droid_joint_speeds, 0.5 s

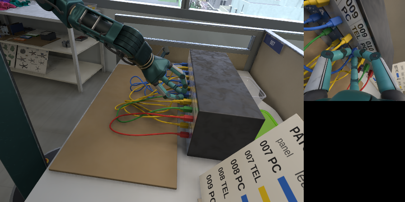R joints 64 2 76 46 -69 9, 373 -331 119, 59 -55 -59, -38 -83 40, 11, tips 0 -18 151, 6 3 149, -15 8 151. Torso joints 830. Base. Camera -40 -687 442, 52 64 -57, 81 -59 7

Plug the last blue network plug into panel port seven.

[0.02, -0.03, -0.03, 0.02, 0.03, -0.08, 1.00, 0.000, 0.005, 0.001, -0.004, -0.002, -0.002, 0.002, 0.000, 0.000, 0.000, 0.000, 0.000, 0.000]
